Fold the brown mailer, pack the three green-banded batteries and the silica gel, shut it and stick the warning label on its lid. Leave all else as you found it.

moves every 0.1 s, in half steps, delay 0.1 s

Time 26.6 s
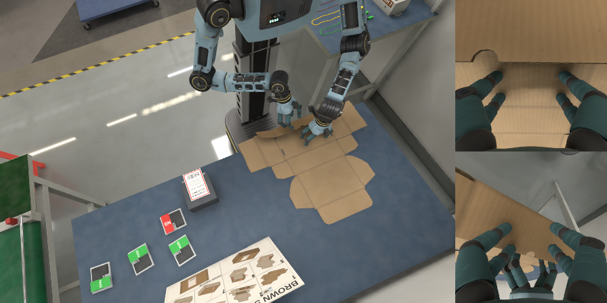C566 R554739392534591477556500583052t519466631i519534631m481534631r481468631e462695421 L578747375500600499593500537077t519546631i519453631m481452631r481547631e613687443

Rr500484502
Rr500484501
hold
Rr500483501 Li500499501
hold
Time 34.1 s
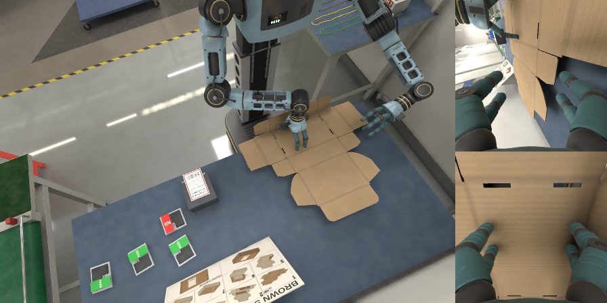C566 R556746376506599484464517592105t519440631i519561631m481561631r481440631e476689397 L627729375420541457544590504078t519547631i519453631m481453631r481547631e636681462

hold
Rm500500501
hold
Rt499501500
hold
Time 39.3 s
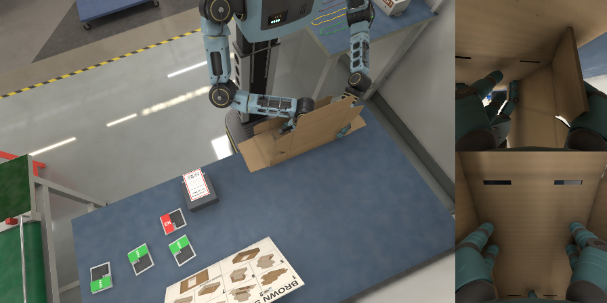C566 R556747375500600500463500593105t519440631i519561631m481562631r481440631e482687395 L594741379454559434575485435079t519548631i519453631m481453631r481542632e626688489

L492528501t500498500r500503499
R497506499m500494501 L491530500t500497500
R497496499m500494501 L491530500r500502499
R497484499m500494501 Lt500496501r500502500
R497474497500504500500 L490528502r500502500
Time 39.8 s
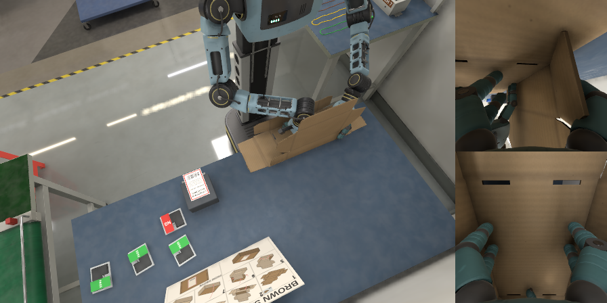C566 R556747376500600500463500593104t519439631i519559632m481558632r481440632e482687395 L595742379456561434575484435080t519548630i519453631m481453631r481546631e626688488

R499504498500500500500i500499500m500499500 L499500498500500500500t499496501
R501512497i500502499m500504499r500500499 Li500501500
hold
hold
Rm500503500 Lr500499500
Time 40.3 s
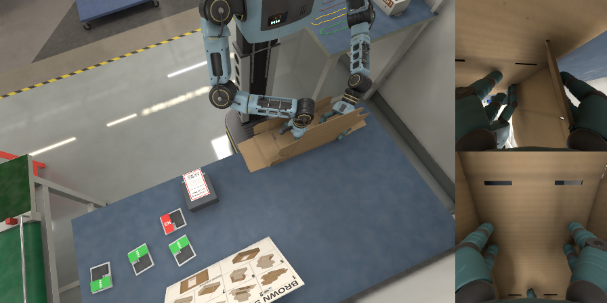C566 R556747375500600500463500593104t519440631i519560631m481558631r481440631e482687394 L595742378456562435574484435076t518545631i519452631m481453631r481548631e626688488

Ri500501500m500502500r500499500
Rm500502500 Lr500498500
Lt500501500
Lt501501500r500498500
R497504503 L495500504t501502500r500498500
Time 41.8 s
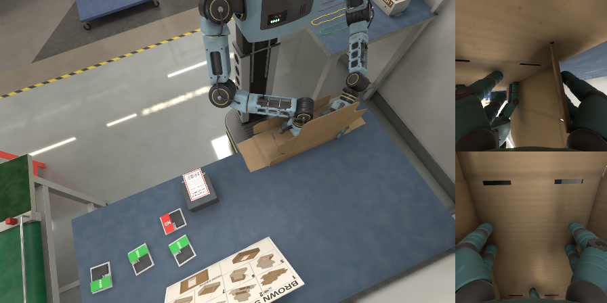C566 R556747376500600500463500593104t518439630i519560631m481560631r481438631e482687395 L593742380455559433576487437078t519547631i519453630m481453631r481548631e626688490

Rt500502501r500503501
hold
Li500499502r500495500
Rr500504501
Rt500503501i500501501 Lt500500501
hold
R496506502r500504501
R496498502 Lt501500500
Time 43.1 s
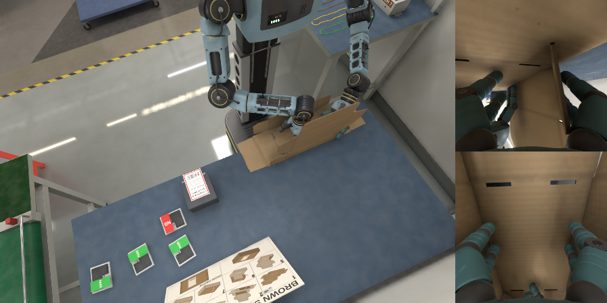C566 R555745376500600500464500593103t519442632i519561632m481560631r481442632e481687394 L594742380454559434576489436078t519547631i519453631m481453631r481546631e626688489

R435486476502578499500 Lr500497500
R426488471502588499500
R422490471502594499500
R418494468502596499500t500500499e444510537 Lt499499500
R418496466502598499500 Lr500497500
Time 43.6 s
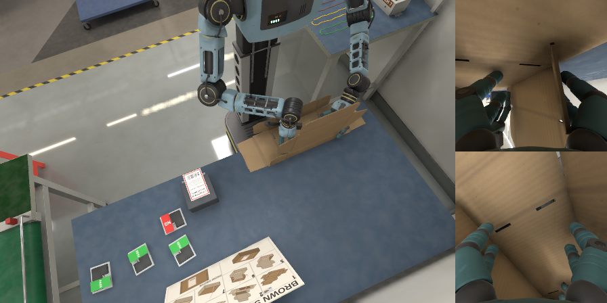C566 R543741372502600500517499598105t518440632i519561631m481560631r481440632e472688398 L594742380454559434576489436078t519547631i519453631m481453631r481547631e626688489

R417498464503598501500
R419500463503598501500
R415500461503596501500
R410500454501596502500 Lr500497500
R399502439501584502500
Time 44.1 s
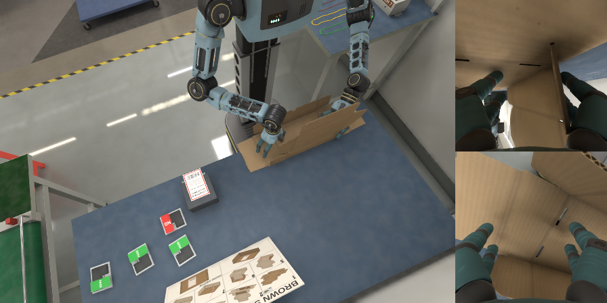C566 R527741365503600501573498568104t519440631i519561631m481560631r481440632e462690405 L594742380454559434576489436077t518546631i519453631m481453631r481547631e626688489

R384504413501564502500 Lt501500500
R387506386501540502500e472480480
R411508360e501478452 Lt501501500
R455510347e542478427
R508510344
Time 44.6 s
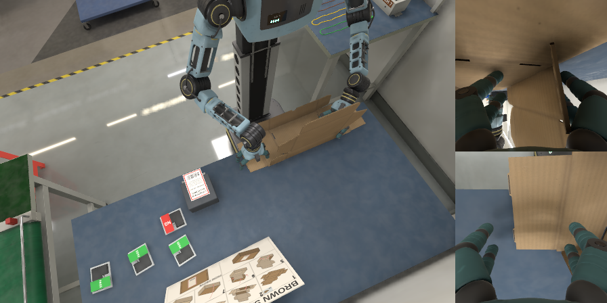C566 R508742346502600501592498538104t519440631i519561631m481560631r481440632e456687404 L594742380454559434576488436077t519547631i519454631m481453631r481547631e626688489

R552508375
R585504435 Lt499500500i500498502r500497501
R585500500
R553498551496498500500
R517498580492498497500 Li500499501
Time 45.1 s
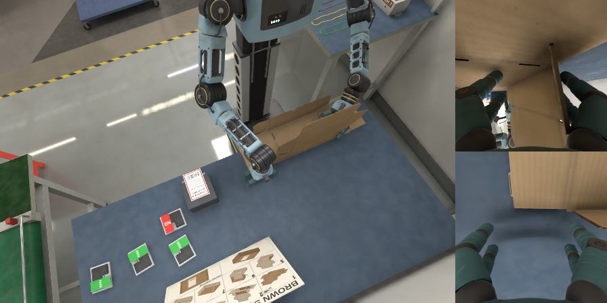C566 R516743330502600502593498537104t519440631i519561631m481560631r481440632e471684391 L594742380454559434576489436079t518547631i519453632m481453631r481547631e626688489

R500498594486500493500
R502498600483500492500
R519498599 Lr500497500
R535500596
R544502592500498500500
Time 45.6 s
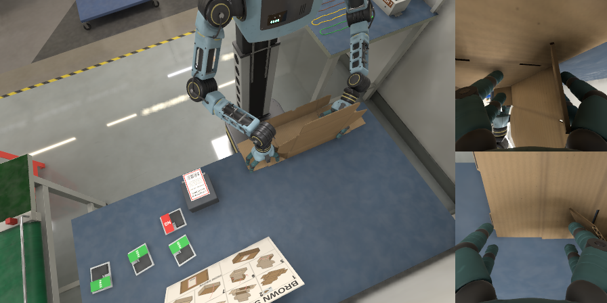C566 R520742348505600492593499537104t519440631i519560631m481560631r481440632e462689403 L594742380454559434576489436078t518547631i519453632m481453631r481547631e626688489

R552502584i500501500 Lt501499500i500498500
R565500570499498498500
R573500547496500495500
R572500521494500496500m500503499
R559500500
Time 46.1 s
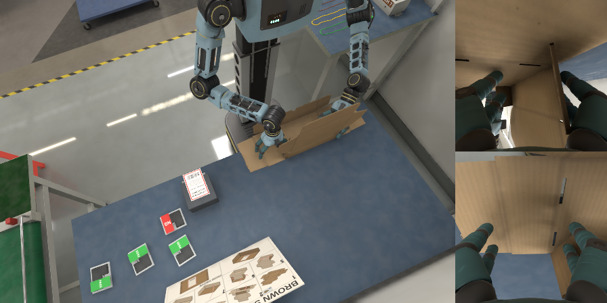C566 R531742362506599491592498538105t519440631i519561631m481558632r481440632e464692409 L594742380454559434576488436077t519547631i519453631m481453631r481547631e626688489

R538498492m500504498
Lt499500500
hold
hold
R499502498
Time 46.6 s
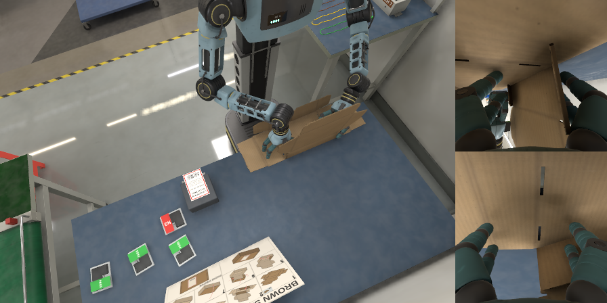C566 R537742361506599489592498538105t519440631i519561631m481560631r481440632e470693407 L594742380454559434576488436078t518547631i519453631m481453631r481547631e626688489

hold
hold
Lt500501500i500498502
Rm500501500
R497502499 Lr500496500
hold
Lt501500500
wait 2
R473500494508500503500m500499501e494498502 Li500498501
R444500492516500506500 Lr500497500
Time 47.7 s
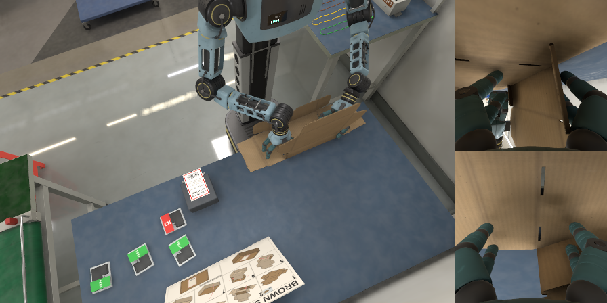C566 R537742361506599489592498538105t519440631i519561631m481562630r481440632e469693408 L594742380453559434576489436078t519547631i519453632m481453631r481547631e626688489

R405500487519500509500
R378498486518500507500 Li500498500
R353496492513500505500m500499500 Lt499499500
R338496503
R332498530
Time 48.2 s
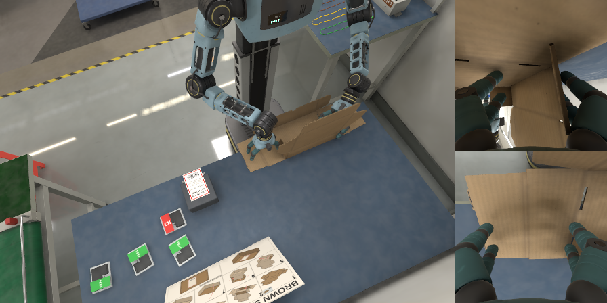C566 R517742360502600500592498538105t519440631i519561631m481560631r481440632e460691408 L594742380453559434576489436078t519547631i519453631m481453631r481547631e626688489

R339500557e365444581
R364504594e377438597
R399508625
R451514637493500499500
R497518628485500496500
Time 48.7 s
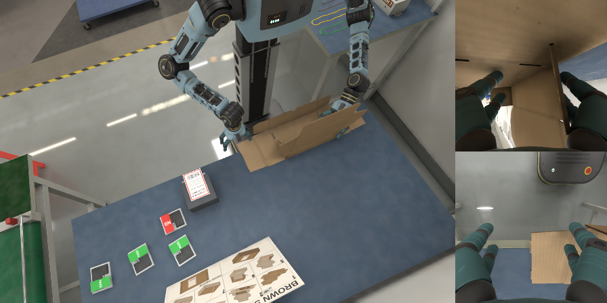C566 R491742374502600500593498538105t519440631i519561631m481560631r481440632e435680423 L594742380454559434576488436077t518547631i519453631m481453631r481547631e626688489

R539516584481500491500 Li500498502
R562512532481500491500
R565506478486500493500 Lt501500500
R558504442 Lr500496501
R560502428499500498500e564556452 Li500497501
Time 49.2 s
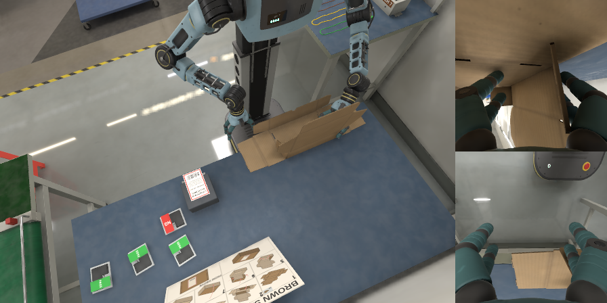C566 R497745386506599489592498538105t519440631i519561631m481560631r481440632e432678435 L593742380454559434576488436077t518547631i519454631m481453631r481547631e626688489

R567502427505500502500e577558442
R579502441513500505500e594560435 Lt500501500
R589502455521500508500m500501499e606556428
R595502463524500509500e613548424
R598500468526500509500m500502499e617538427 Li500496500
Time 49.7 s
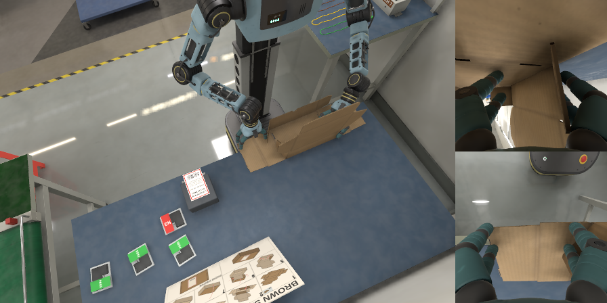C566 R511746374504600495593498538105t519440631i519561631m481559631r481440632e447689424 L594742380454559434576488436078t519547631i519454631m481453631r481547631e626688489

R594496485524498509500m500503499e612528440 Lt499500500
R589494509524498509500e599520457
R573496532518500507500m500501500 Lr500496500
R550498544i500504499 Li500497501
R527498536i500505499
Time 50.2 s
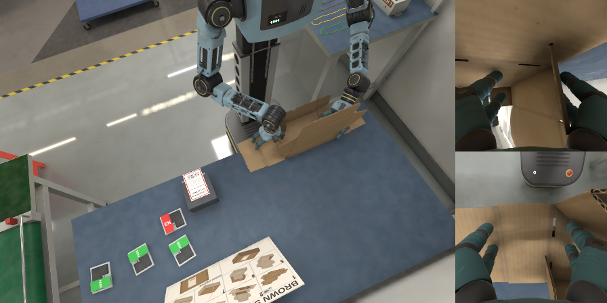C566 R527745373498600509592498538101t518440631i519557632m481561630r481440632e467695413 L594742380454559434576488436079t518547631i519453631m481453631r481547631e626688489

R511500521503500501500 Lt500499500
hold
Ri500503498
hold
Ri500502499 Li500498501r500497500
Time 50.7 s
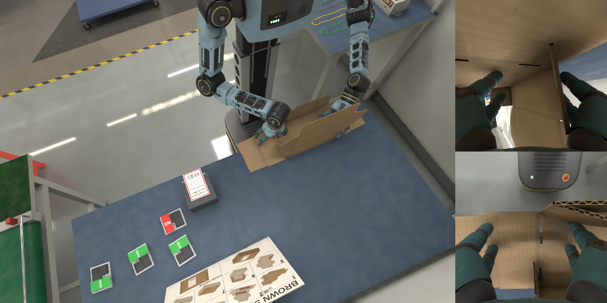C566 R530745378497599512593499538105t519440631i519561631m481561631r481440632e469695414 L594742380454559434576489436078t518547631i519453631m481453631r481547631e626688489

hold
Lt501500500
hold
Ri500500501
R495500498499500498500
R474498491494500496500i500499500
R448496481487500495500i500499500
R417488469482500493500i500498500 Li500498502
R392478458481498491500
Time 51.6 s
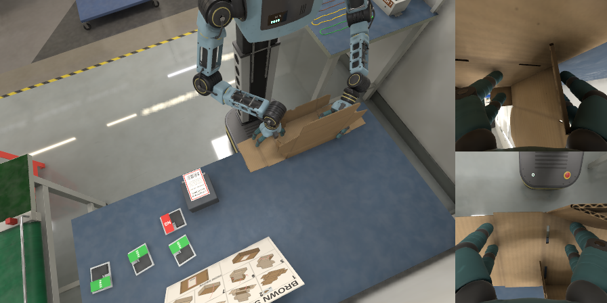C566 R526744376499600508593498538105t518440631i519561631m481561631r481440632e466695415 L594742380454559434576489436078t519547631i519453631m481453631r481547631e626688489

R377462453487494484500
R373448455493490479500e383448527 Lt499500500
R390446463495486474500 Lr500498501
R416450471498486475500
R449466483498488481500
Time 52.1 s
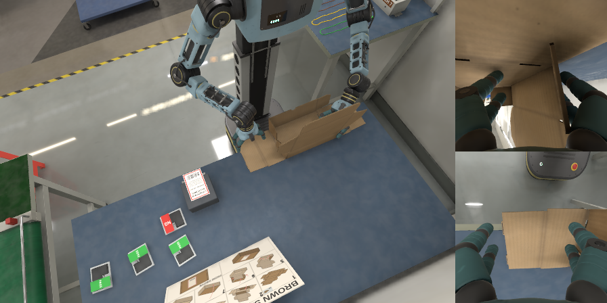C566 R504737369511599501590489542104t519440631i519560631m481561631r481440632e445687420 L594742380453559434576489436077t518547631i519453632m481453631r481547631e626688489

R474480490 Lt500501500i500497500
Lr500496500
hold
hold
R499502498 Lr500496500
hold
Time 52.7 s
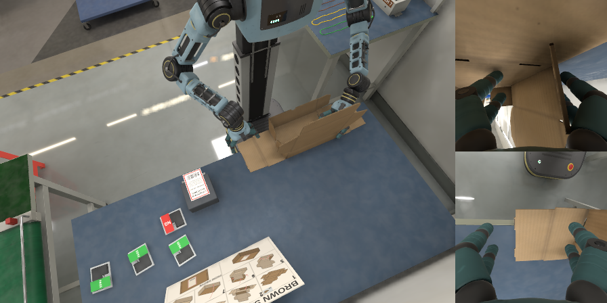C566 R500733367518598501587484546104t519440631i519560631m481561631r481440632e438683422 L594742380454559434576488436078t518547631i519453631m481453631r481547631e626688489

Rt500499500i500501500r500499499
Rt500497501i500503501m500502501r500497500
Rt500495500i500505500m500504500r500495499 Lt501499500
Rt500496500i500505500m500505500r500495500
hold
Rt500499500 Li500497501
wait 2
R483504516483502486500t500506500i500494500m500493500r500506500 Lt499500500r500496500
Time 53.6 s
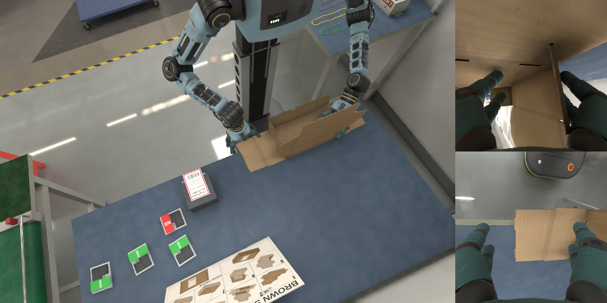C566 R500733367518598501587484546112t518434631i519566631m481566631r481434631e439683422 L594742380454559434576488436078t519547631i519453631m481453631r481547631e626688489

R468506536466504471500t500513500i500488500m500487500r500512500e446456626
R451512554447504458500t500512500i500488500m500488500r500511500e440430692
R444516562434506453500t500512500i500489500m500488500r500511500
R444528557424506457500t500505500i500490500m500495500r500510500
R447540549417506464500t500505500i500496500m500495500r500504500
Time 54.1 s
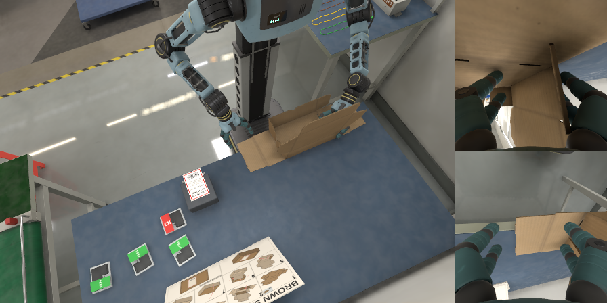C566 R495735374539589476584477549087t519449631i519553631m481552631r481447632e431675445 L594742380454559434576488436077t518547631i519453631m481453631r481547631e626688489

R456558539412508473500i500496500m500496500r500504500
R465574530411512480500t500503500i500496500m500495500r500503500
R476594519412520484500t500511500i500484500m500484500r500516500
R488606507417524484500t500504500i500495500m500495500r500504500
R505606491430526485500t500498500i500502500m500502500r500498500
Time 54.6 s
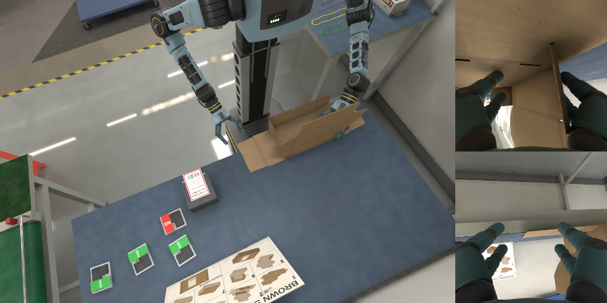C566 R489745379549558435584490554073t519455631i519545632m481545631r481455632e429664462 L594742380454559434576488436077t518547631i519454631m481453631r481547631e626688489

R522596475445524485500 Lt501500501i500496501
R532564458465518489500
R535530445 Lr500497501
R524482450496504500500e512516488
R514442461505500502500
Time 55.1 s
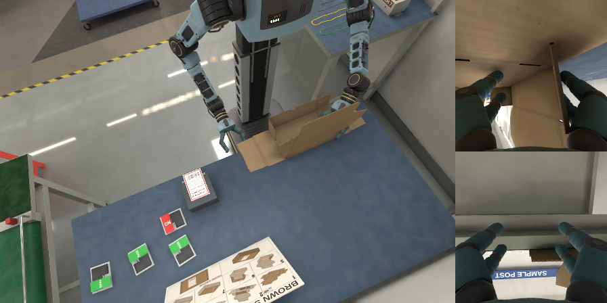C566 R491761373541526412591500542076t519453631i519546632m481546631r481453632e442682455 L594742380454559434576489436077t519547632i519454631m481453631r481547631e626688489

R509412470519492509500 Lt500500499i500496500
R513396475531482515500
R525390467541474524500
R538390462550470529500 Lt499500499r500496500
R546392460554472533500 Li500495501
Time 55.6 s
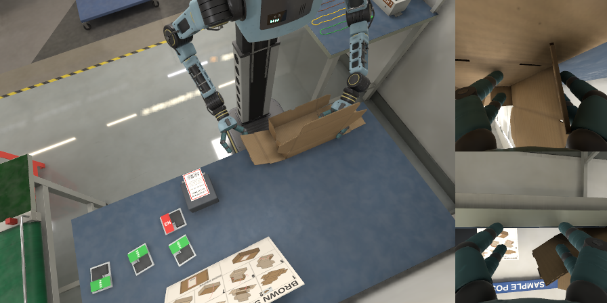C566 R494747368544540419588500548077t519453631i519546632m481547631r481453632e438676461 L593742380454559434576488436077t519547631i519454631m481453631r481548631e626688489

R551398467557480536500m500501500 Lr500495500
R556404478559492540500
R562410486560504542500
R571416493559514540500e604592389 Lt500501501
R579422501555520537500e609582365
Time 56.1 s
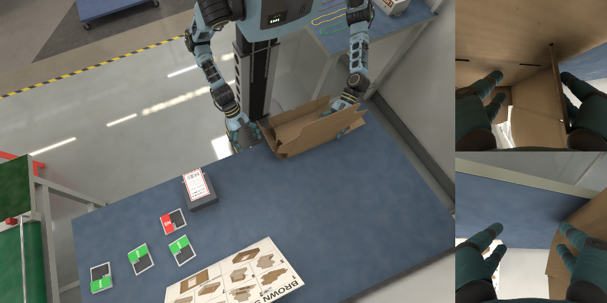C566 R505728363540574446580500559077t519453631i519546632m481547631r481453632e456686463 L594742380454559434576488436078t518547630i519453631m481453631r481547631e626688489

R576434504549520531500e607564364
R566446506540518526500e593542379
R545464504528512518500 Lt501499500r500495500
hold
Rm500500499r500500499
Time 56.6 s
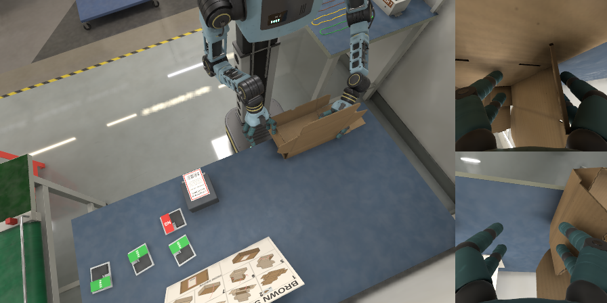C566 R518716364517594470587500549077t519453631i519546632m481547631r481453632e473698441 L594742380454559434576489436079t519547631i519453631m481453631r481546631e626688489

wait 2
Lr500497501
Rm500502500
Lt499499500
R511504500505502496500t500507493i500491490m500493491r500512488
R529510501518504490500t500513485i500488486m500488486r500514485
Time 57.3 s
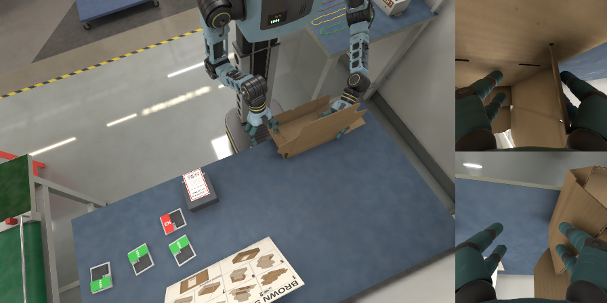C566 R519715364516595471587500548077t519453631i519546632m481546631r481453631e476698438 L594742380454559434576489436078t519547631i519453631m481453631r481547631e626688489

R547516503530508483500t500509489i500491489m500494491r500506491
R561520504538510477500t500505492i500496492m500495492r500504493 Li500496501r500496500
R567522508544510476500t500500499i500502499m500500499r500499499
R568522512551506476500t500505499i500493498m500491498r500509497 Lt500501500
R565528515548502479500t500511497i500484495m500482495r500517494e550496465
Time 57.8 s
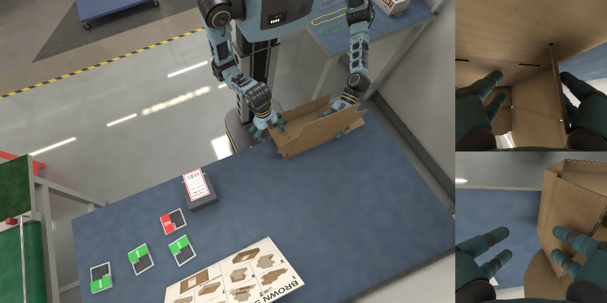C566 R527718365525596487589483543053t519465618i519535619m481536619r481465618e484699434 L594742380454559434576489436078t518546631i519453631m481453631r481547631e626688489

R562534517539500483500t500514494i500478492m500477491r500522491e532496473
R555544515525500491500i500485493m500484492r500516492 Lt501500500r500497500
R543556514511500500500t500493501i500512501m500511501r500489502
R532564512499500513500i500520504
R519568514490500528500i500523504
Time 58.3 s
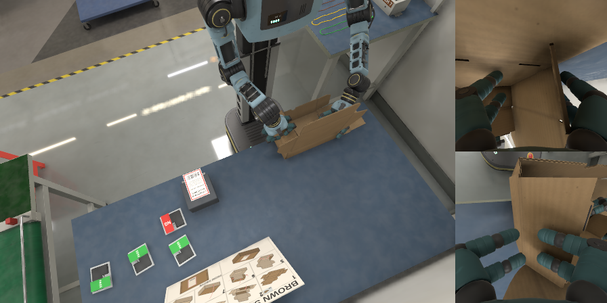C566 R539725369534594509587465536024t519477613i519517612m481517612r481483611e491698430 L594742380454559434576489436078t519547631i519453631m481453631r481547631e626688489

R510566513484500538500i500519502m500509501
R503562512482500543500t500499500i500515502m500506501 Lr500497500
R499550507483500536500i500513501m500503500 Li500497500
R495534504487500525500m500501500 Lt499500500
Rm500499500
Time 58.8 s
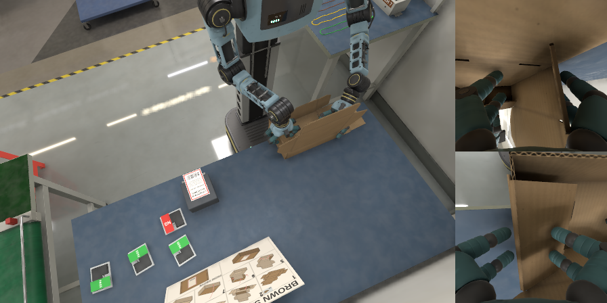C566 R541736371513599502592487537049t519468616i519533616m481533616r481468616e490698430 L594742380454559434576489436078t519547631i519453631m481453631r481547631e626688489

hold
Ri500511500
hold
hold
R491498495504500489500t500501499i500503499m500499499r500501499
R487486490509500474500 Li500497501
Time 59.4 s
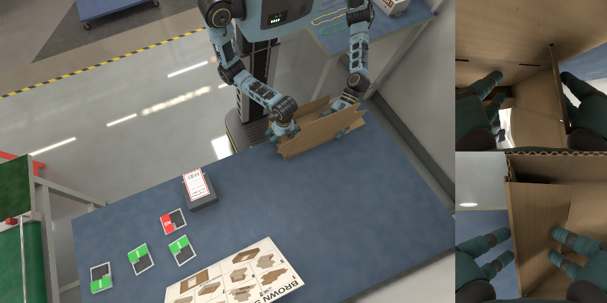C566 R541737372509600500592492537048t519468616i519533616m481532616r481468616e490698430 L594742380454559434576488436078t518547631i519453631m481453631r481547631e626688489

R485478487514500461500
R485474487517500453500i500503499e497500512 Lt501500500
R488474488520500450500
R492476491521500449500i500502499
R499476492519500453500
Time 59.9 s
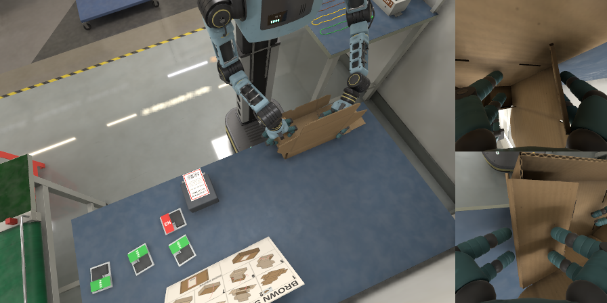C566 R540733370534593510587464535046t519469615i519532615m481531615r481469615e489698432 L594742380454559434576489436078t519547631i519453631m481453631r481547631e626688489

R506476493517500458500i500503499
R507482495511500471500e498500494
R506490498e493500494 Lt500499499
R510498502498500505500i500502500e484502494
R517504508490500522500i500501500 Lt499500500i500497502
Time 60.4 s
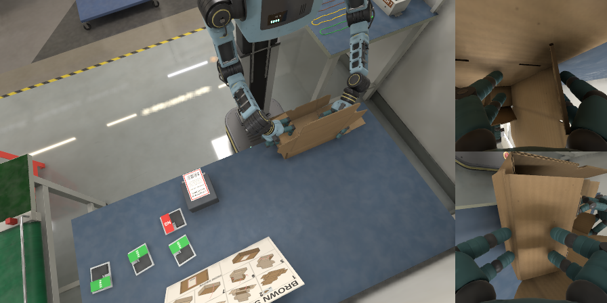C566 R541729370554582518576443531046t519469615i519531615m481531615r481469615e490698431 L594742380454559434576489436077t519546631i519453631m481453631r481547631e626688489

R517510510486500537500
R512516512482500545500
R505522511481500547500 Li500497501
R498528512481500546500
R494532511482500543500
